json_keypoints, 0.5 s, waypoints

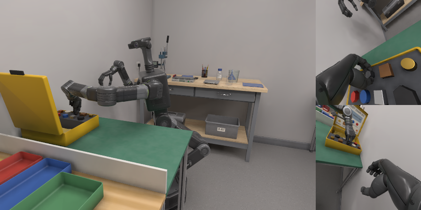R 394 -285 982, 17 21 -96, 83 50 26, 48, tips 15 15 124, 21 78 125, 4 79 125, -13 79 121, -27 81 109. L 565 84 874, 19 -8 -98, 16 99 -5, 17, tips 15 -30 124, 23 -62 125, 6 -64 125, -10 -43 56, -22 -42 51. Base. Camera 258 1408 1307, -17 -94 -29, -98 18 2
{"right": {"points": [372.5, -309.9, 1097.5, 365.3, -302.4, 973.2, 421.8, -268.1, 990.8], "thumb": [15.2, 15.1, 124.4], "index": [21.0, 78.5, 125.0], "middle": [3.9, 78.5, 125.4], "ring": [-13.0, 78.7, 121.5], "little": [-27.4, 80.9, 108.8]}, "left": {"points": [542.5, 94.0, 991.2, 568.4, 102.3, 872.8, 562.4, 65.5, 874.8], "thumb": [14.7, -30.3, 124.1], "index": [23.3, -61.6, 125.5], "middle": [5.8, -63.7, 125.1], "ring": [-10.1, -42.7, 55.7], "little": [-21.9, -41.7, 50.7]}, "base": [0.0, 0.0, 0.000]}

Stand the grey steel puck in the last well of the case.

{"right": {"points": [372.3, -309.6, 1097.8, 365.0, -302.4, 973.4, 421.6, -267.9, 991.0], "thumb": [15.2, 14.9, 124.4], "middle": [3.9, 78.8, 125.4], "ring": [-12.9, 78.0, 121.4], "little": [-27.4, 80.2, 109.6]}, "left": {"points": [542.4, 93.3, 987.9, 568.4, 102.4, 869.6, 562.2, 64.1, 871.6], "thumb": [14.9, -29.0, 124.1], "index": [23.3, -63.1, 125.5], "middle": [5.8, -64.9, 125.1], "ring": [-10.2, -42.7, 55.7], "little": [-21.4, -41.3, 50.9]}, "base": [-0.1, -0.1, 0.000]}
